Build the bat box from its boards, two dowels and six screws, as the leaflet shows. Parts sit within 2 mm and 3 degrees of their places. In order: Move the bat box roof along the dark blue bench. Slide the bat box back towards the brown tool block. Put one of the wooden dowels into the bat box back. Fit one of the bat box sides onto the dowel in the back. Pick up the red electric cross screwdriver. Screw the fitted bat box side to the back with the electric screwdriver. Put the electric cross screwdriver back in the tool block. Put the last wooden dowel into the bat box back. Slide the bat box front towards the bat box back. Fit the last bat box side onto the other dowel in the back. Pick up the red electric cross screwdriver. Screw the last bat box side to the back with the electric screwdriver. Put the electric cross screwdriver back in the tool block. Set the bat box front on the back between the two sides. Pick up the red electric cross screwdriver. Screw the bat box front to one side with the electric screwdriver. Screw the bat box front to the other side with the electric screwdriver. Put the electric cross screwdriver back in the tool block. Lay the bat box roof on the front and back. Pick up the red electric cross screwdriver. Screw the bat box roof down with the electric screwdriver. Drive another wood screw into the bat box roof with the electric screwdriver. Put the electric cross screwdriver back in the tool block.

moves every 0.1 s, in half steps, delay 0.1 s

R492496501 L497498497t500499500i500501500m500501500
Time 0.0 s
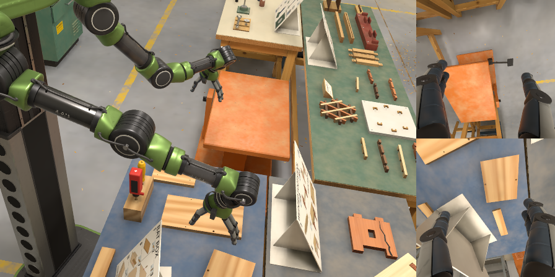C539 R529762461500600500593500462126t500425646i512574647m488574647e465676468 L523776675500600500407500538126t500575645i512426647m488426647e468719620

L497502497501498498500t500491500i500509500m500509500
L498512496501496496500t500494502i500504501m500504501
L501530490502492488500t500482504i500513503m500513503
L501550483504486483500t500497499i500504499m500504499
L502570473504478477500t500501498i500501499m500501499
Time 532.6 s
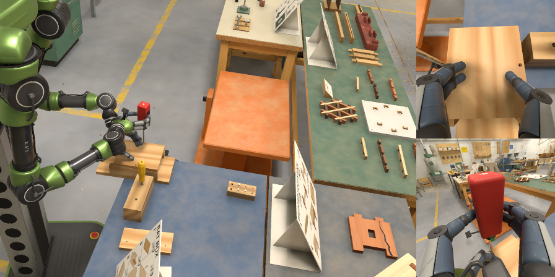C539 R454768610559514579580501440036t500477643i512529647m488530647e375761495 L448802593562578492479507403070t500544646i512457647m488457647e332752612

hold
R503518500 Lt500500499
R503520500 Lt500500499
hold
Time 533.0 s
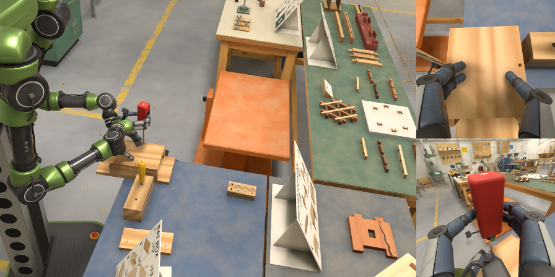C539 R454768610559514579580501440036t500477643i512529647m488530647e375761495 L448802593562578493479508403070t500544645i512457647m488457646e332752612

Lt500499501
hold
hold
R501522498
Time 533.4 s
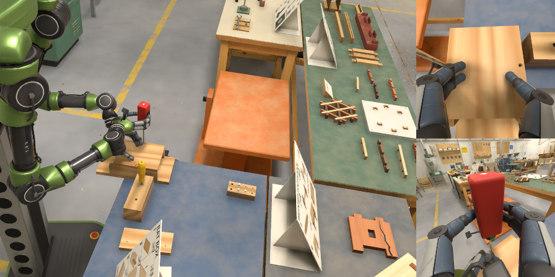C539 R455768610559513579580501440036t500477643i512529647m488530648e375761495 L448802593562578493479508402070t500544645i512457647m488457646e332752612

Lm500504501
Lt500500501
hold
hold
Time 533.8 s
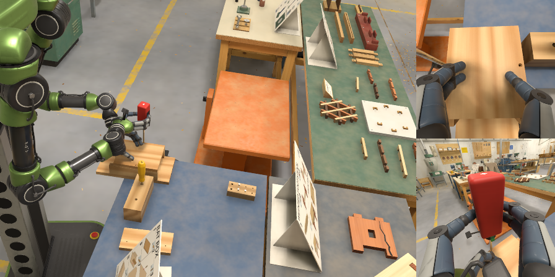C539 R454768610559513579580501440036t500477643i512529647m488530648e375761494 L448802593562578493479508403070t500544645i512457647m488457647e332752612

R503520500
hold
hold
Lm500504500
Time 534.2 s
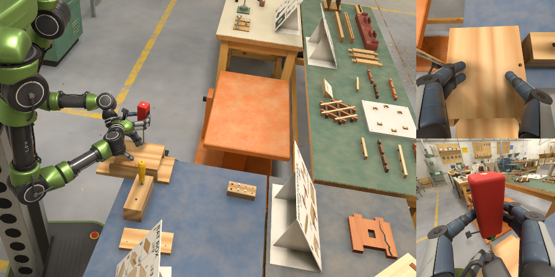C539 R454768610559513579580501440036t500477643i512529648m488530648e375761495 L448802593562578493479508403070t500544646i512457647m488457647e332752612

hold
hold
hold
hold
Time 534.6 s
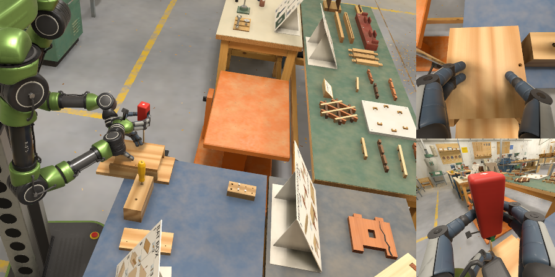C539 R454768610559513579580501440036t500477643i512529648m488530648e375761495 L448802593562578493479507403070t500544646i512457647m488457647e332752612

R503522500
hold
hold
hold
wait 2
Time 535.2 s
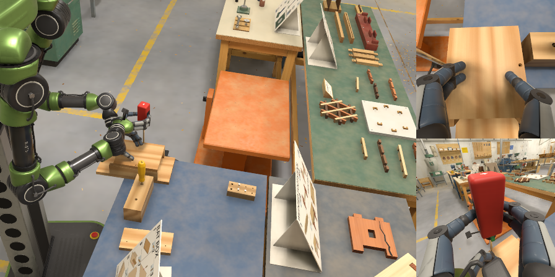C539 R454768610559513580580501440036t500477643i512530648m488530648e375761495 L448802593562578493479507403070t500544646i512457647m488457647e332752612

hold
hold
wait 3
Lm500505500
hold
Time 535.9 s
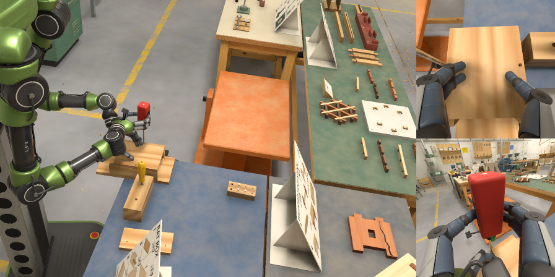C539 R454768610559513580580501440036t500477643i512530648m488531648e375761495 L448802593562578492479507403070t500544646i512457647m488457646e332752612

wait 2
R501518498
R503514500 Lt500499500
R503506500
R503498500 Lm500505501
R503488500
R507474498499504502500 Lt500499500
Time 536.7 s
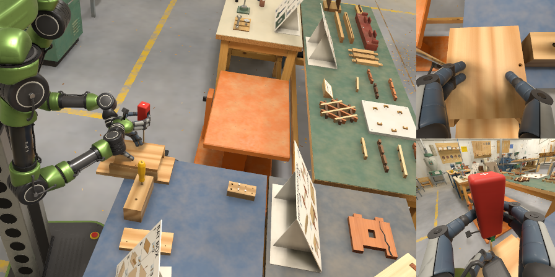C539 R454768610559515579580501440036t500477643i512530648m488531648e375761494 L448802593562578493479508403070t500544645i512457647m488457646e332752612

R515460494500506503500
R535454483503510503500
R560456472505516504500
R587468459505522504500
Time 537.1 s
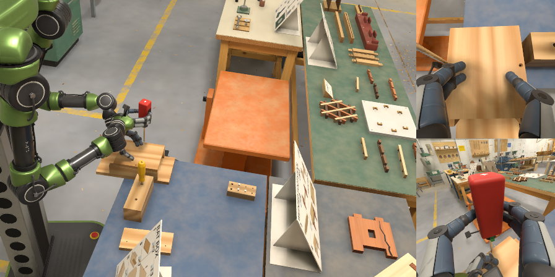C539 R457762608562515577578503437036t500477643i512529648m488530648e375761495 L448802593562578493479508402070t500545645i512457647m488457647e332752612

R609478448505526507500 Lt500498501
R624488440505530507500 Lm500504501
R630494437505530507500
R632500437503528505500
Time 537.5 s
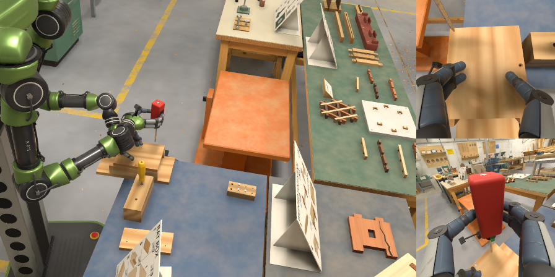C539 R475758600572516568568507427036t500477643i512529647m488530648e378762500 L448802593562578493479508402070t500545645i512457647m488457647e332752612

R633504439499526504500
R634508441497526503500
R634512444497526503500
R636516445497524503500 Lt500498501
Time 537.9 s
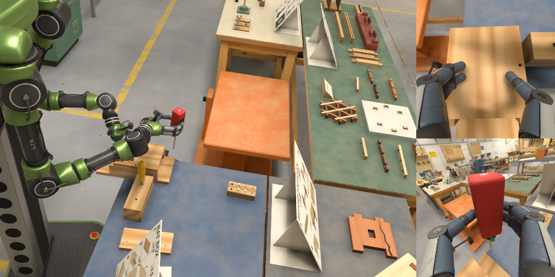C539 R496759590580517557557509418036t500477643i512529647m488530648e387762505 L448802593562578493479508402070t500545645i512457647m488457647e332752612

R637518446496524502500
R637518446496522502500
R636520445496522502500
R633520445496522502500 Lm500504500
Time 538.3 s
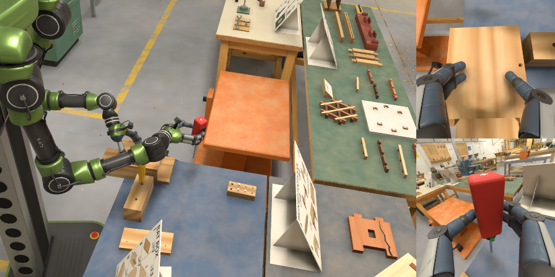C539 R519762581587519546546508411036t500477643i512529647m488530648e400760510 L448802593562578493479508403070t500544646i512457647m488457647e332752612

R632520444497524500500
R631518441496524499500
R631518438497524497500
R630518440495522496500 Lt500497500
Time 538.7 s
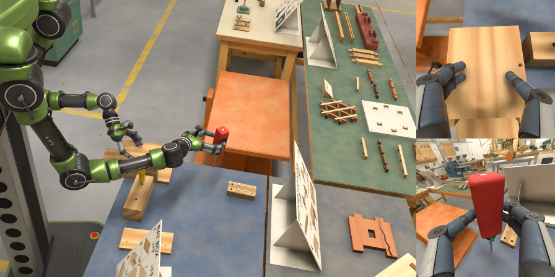C539 R540765572592520535534506406036t500477643i512529647m488530648e415756512 L448802593562578492479507403070t500544646i512457647m488457646e332752612

R627520443495520493500
R614524449494516492500 Lm500504501
R595528460494514492500
R566534472
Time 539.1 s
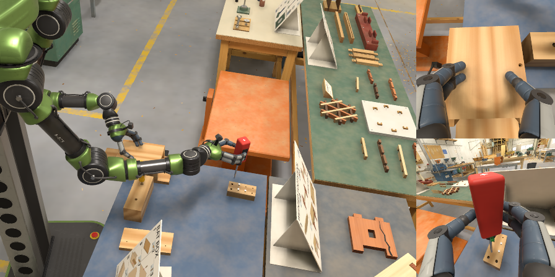C539 R561769563596517524524503403036t500477643i512529647m488530648e430749514 L448802593562578493479507403070t500544645i512457647m488457646e332752612

R540534484495506496500
R518530494
R507522498
R502512501
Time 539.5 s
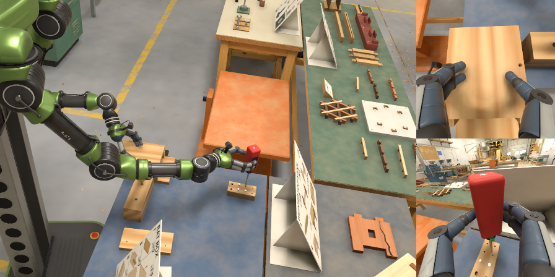C539 R568774560597515521521500402036t500477643i512529647m488530648e435746514 L448802593562578493479508403070t500544645i512457647m488457646e332752612

hold
hold
hold
hold
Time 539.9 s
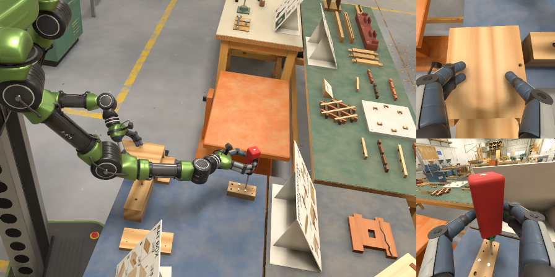C539 R568775560597515521521500402036t500477643i512529647m488530648e436745514 L448802593562578493479508403070t500544645i512457647m488457646e332752612

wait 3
R500502500
R500506500 Lt500498501m500505501
R500510500501500498500
R501514498
R501514498 Lt500497501
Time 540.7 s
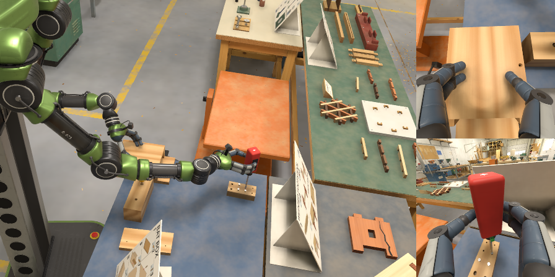C539 R568776560597515521521500402036t500477643i512529647m488530648e436745514 L448802593562578493479508403070t500544646i512457647m488457647e332752612

R500514500
R500510500
R500510500
hold
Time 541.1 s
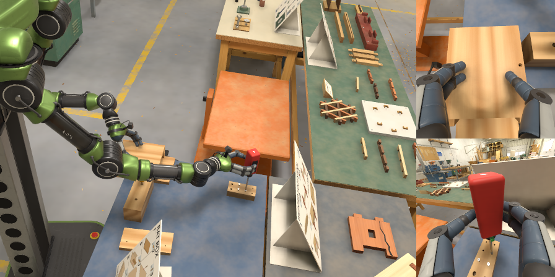C539 R568778560597514521521501402036t500477643i512529647m488530648e437744514 L448802593562578493479507403070t500544646i512457647m488457647e332752612

R500508500
hold
hold
hold
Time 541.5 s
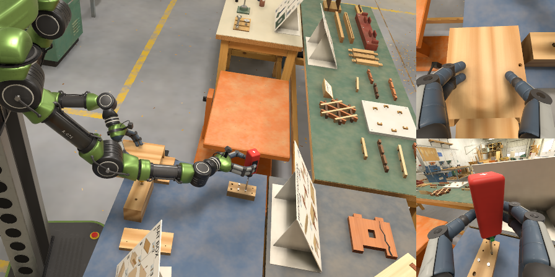C539 R568778560597514521521501402036t500477643i512529647m488530648e437744515 L448802593562578493479507403070t500544646i512457647m488457647e332752612

hold
Lt500497500
hold
hold
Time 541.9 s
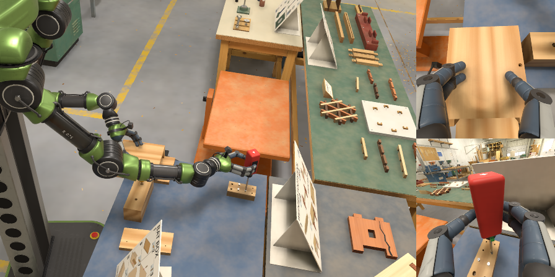C539 R568779560597514521521501402036t500477643i512529647m488530648e437744515 L448802593562578493479507403070t500544646i512457647m488457647e332752612

R500500500
R500494500
R500484500
R500470500
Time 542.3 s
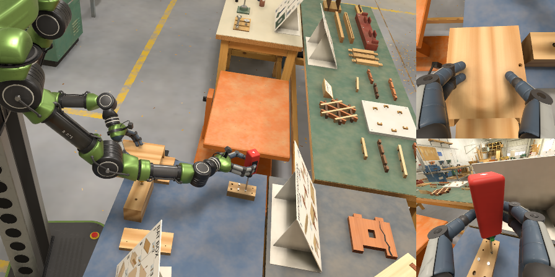C539 R568778560597515521521501402036t500477643i512529647m488530648e437745514 L448802593562578493479508403070t500544645i512457647m488457647e332752612

R502452501
R494442500498498499500
R482438503498496499500
R459442505500494500500
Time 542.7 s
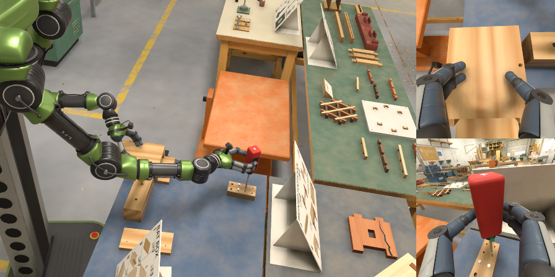C539 R567771560597515521521500402036t500477643i512529647m488530648e434747514 L448802593562578493479508403070t500544645i512457647m488457647e332752612

R431452507500490500500
R403464512500486500500
R379474516500482500500
R364480518497478500500
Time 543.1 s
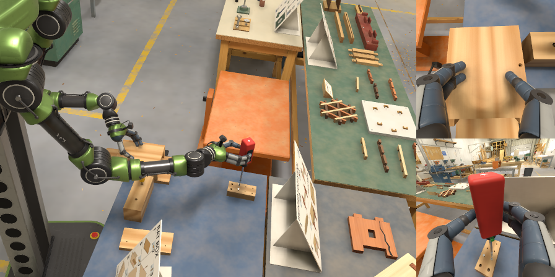C539 R556764561595515527527500404036t500477643i512529647m488530648e421754511 L448802593562578493479508403070t500544645i512457647m488457647e332752612

R357484520496476502500t500532485i500470489m500470489
R356486522496476502500
R356486525496476502500
R356484525497474500500
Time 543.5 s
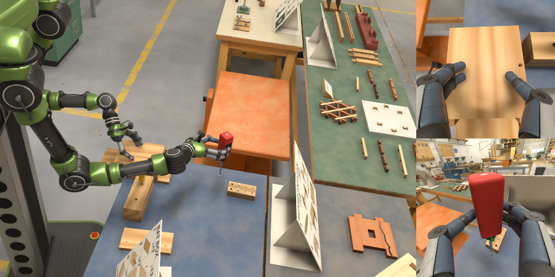C539 R533761564591517538539499408036t500477643i512529647m488530647e403760508 L448802593562578493479508403070t500544645i512457647m488457647e332752612

R356482525497474500500
R357478523500474500500
R357476523503472500500
R357474520504472498500
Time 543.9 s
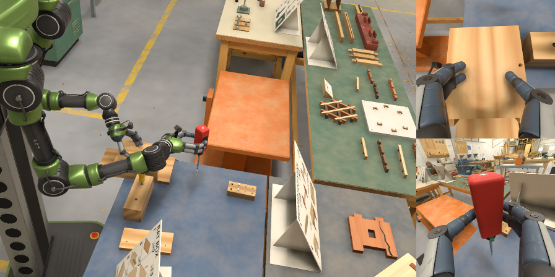C539 R510758568585518550551498414036t500477643i512529647m488530647e387762504 L448802593562578493479508403070t500544645i512457647m488457647e332752612

R358474519507472498500
R357474517507472498500
R358476516507472498500
R356478515505472497500
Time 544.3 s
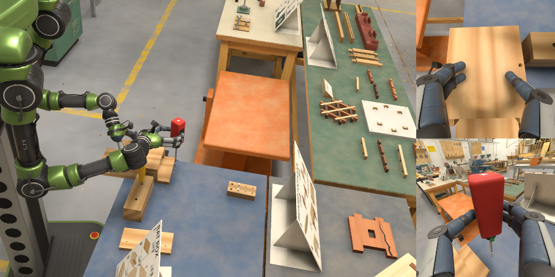C539 R486754571577516562563500422036t500477643i512529647m488530647e371761500 L448802593562578493479508403070t500544645i512457647m488457647e332752612

R356484515504474498500
R362490514503474500500 Lm500506500
R375502512501476498500
R399512508500478500500
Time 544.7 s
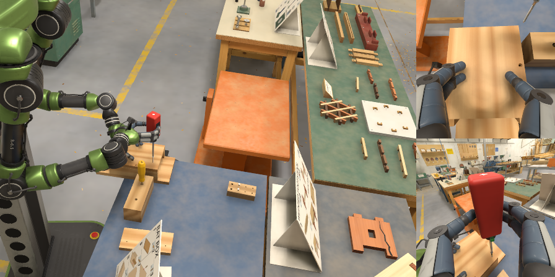C539 R463752573567514573573501432036t500477643i512529647m488530647e356757495 L448802593562578493479508403070t500544645i512457647m488457647e332752612

R428524507500484500500
R456528505500490500500
R479526503
R493520502
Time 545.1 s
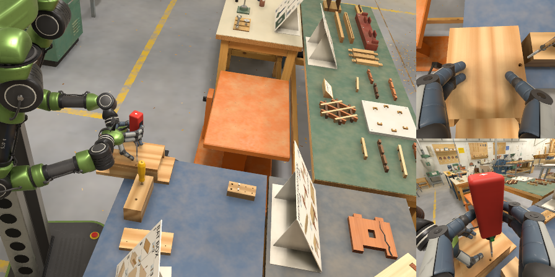C539 R451755574561514578579500438036t500477643i512529647m488530647e349755492 L448802593562578493479508403070t500544645i512457647m488457646e332752612

R502510501500498500500
hold
hold
R503500500
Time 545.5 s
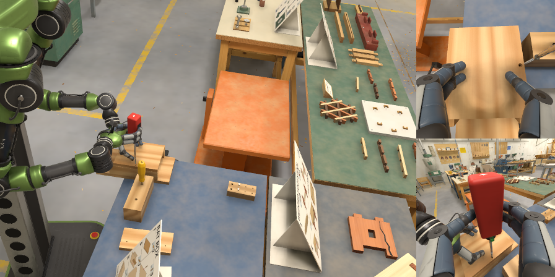C539 R450757574560514579579500439036t500477643i512529647m488530647e349755492 L448802593562578493479508403070t500544645i512457647m488457646e332752612

hold
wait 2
R503504503
R503506503
R503510505
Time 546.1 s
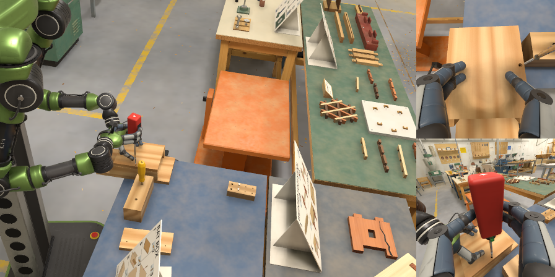C539 R450757574560514579579500439036t500477643i512529647m488530647e349755492 L448802593562578493479508403070t500544645i512457647m488457646e332752612

R503510505
hold
hold
hold
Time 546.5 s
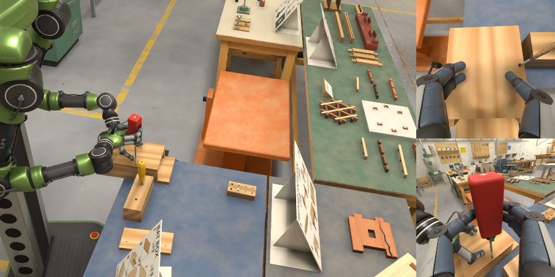C539 R450759574560514579579500439036t500477643i512529647m488530647e350755492 L448802593562578493479508403070t500544645i512457647m488457646e332752612

Lm500506501
Rt500532484i500471490
hold
hold
R503500500
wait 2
R503502500
R503506500
R503510500 Lm500507500
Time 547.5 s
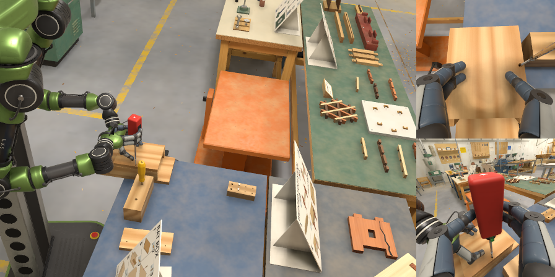C539 R450759574560514579579500439036t500477643i512529647m488530647e350755492 L448802593562578493479508402070t500544645i512457647m488457647e332752612

R502510501
R502508501
hold
hold
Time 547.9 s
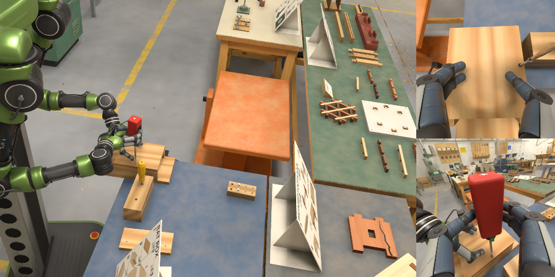C539 R450760574560514579579500439036t500477643i512529647m488530647e350755492 L448802593562578493479508403070t500544645i512457647m488457647e332752612

hold
hold
hold
hold
R504500501
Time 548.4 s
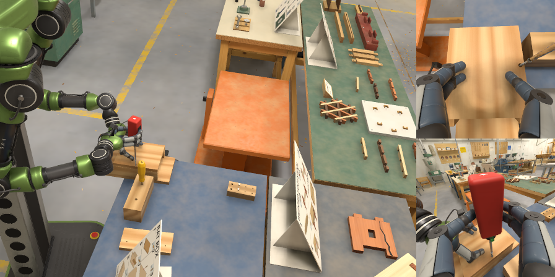C539 R450760574560514579579500439036t500477643i512529647m488530647e350755492 L448802593562578493479508403070t500544645i512457647m488457647e332752612

hold
hold
hold
R503502500
R502506501
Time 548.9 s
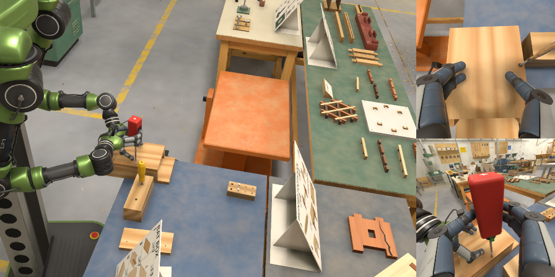C539 R450761574560514579579500439036t500477643i512529647m488530647e350755492 L448802593562578493479508403070t500544645i512457647m488457647e332752612

R502510501t500533483m500470490
R502514501
R503514500
R503512500
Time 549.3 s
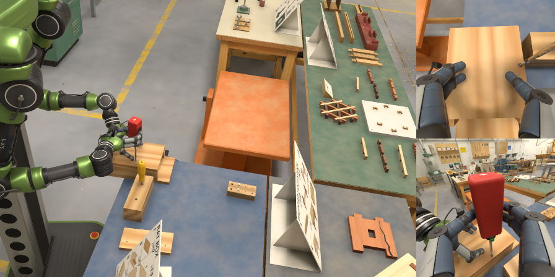C539 R450762574560514579579500439035t500477643i512529647m488530647e350755492 L448802593562578493479508403070t500544645i512457647m488457647e332752612

R503508500
hold
R502504501
R502502501
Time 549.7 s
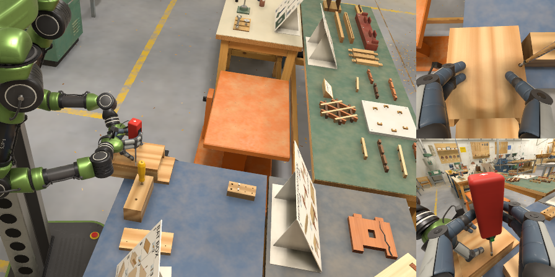C539 R450764574560514579579500439035t500477643i512529647m488530647e350755492 L448802593562578493479508403070t500544645i512457647m488457647e332752612

hold
hold
hold
R503502500
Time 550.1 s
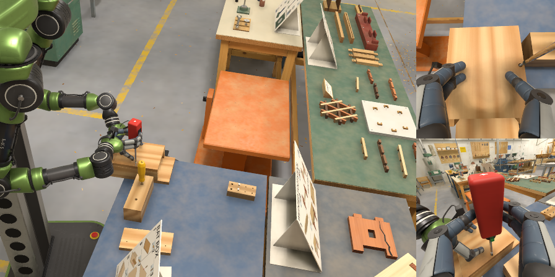C539 R450764574560514579579500439035t500477643i512529647m488530647e350755492 L448802593562578493479508403070t500544645i512457647m488457647e332752612

R503504500
R503506500
hold
R502506501
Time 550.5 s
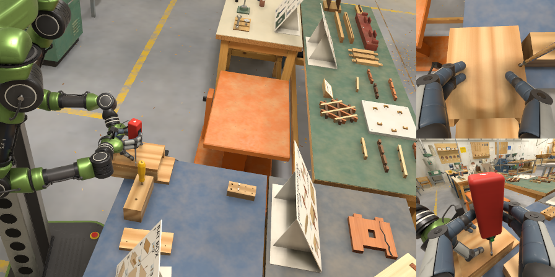C539 R450764574560514579579500439035t500477643i512529647m488530647e350755492 L448802593562578493479508403070t500544645i512457647m488457647e332752612

hold
hold
hold
R503506500
hold
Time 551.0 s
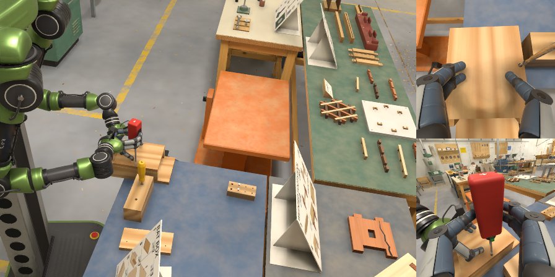C539 R450764574560514579579500439036t500477643i512529647m488530647e350755492 L448802593562578493479508403070t500544645i512457647m488457647e332752612

R503508500
hold
hold
hold
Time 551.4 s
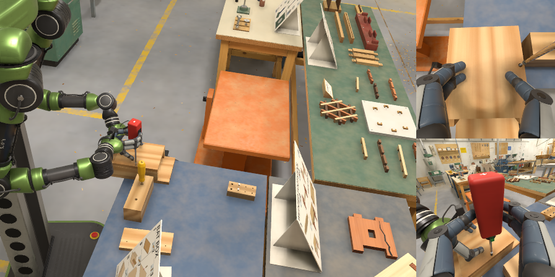C539 R450764574560513579580500439036t500477643i512529647m488530647e350755492 L448802593562578493479508403070t500544645i512457647m488457647e332752612

hold
hold
R504508501
hold
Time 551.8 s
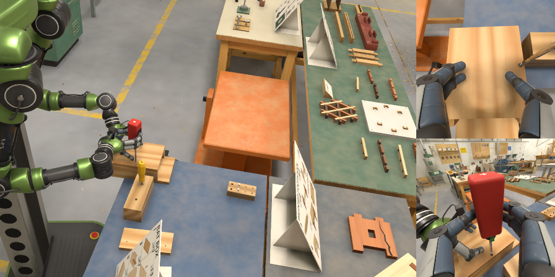C539 R450764574560513579580500439036t500477643i512529647m488530647e350755492 L448802593562578493479508403070t500544645i512457647m488457647e332752612

R503510500
R502510501
hold
hold
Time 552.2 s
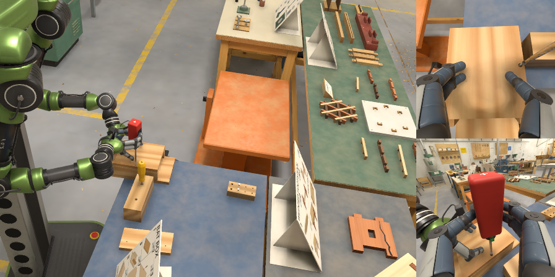C539 R450764574560513579580500439035t500477643i512529647m488530647e350755492 L448802593562578493479508403070t500544645i512457647m488457647e332752612

R503512500
hold
hold
hold
